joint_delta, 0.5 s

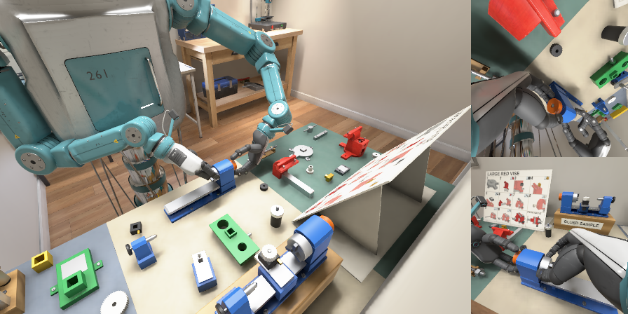R joints 9 3 -53 108 -9 -57 72, 354 125 83, 1 65 -76, 100 -2 0, 18, tips 17 23 124, 16 68 124, 6 45 63. L joints 28 62 -59 93 124 -52 81, 354 205 71, -2 -100 1, 2 1 100, 40, tips 15 -20 124, 24 -74 125, 6 -74 125. Torso joints 365. Base. Camera 790 -99 503, -65 46 -61, 60 80 -3

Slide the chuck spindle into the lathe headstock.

R497504502497499501500508t499492500i500507500m500500502 L499502502496504496494503t500502500i500498500m500499500 B500500500
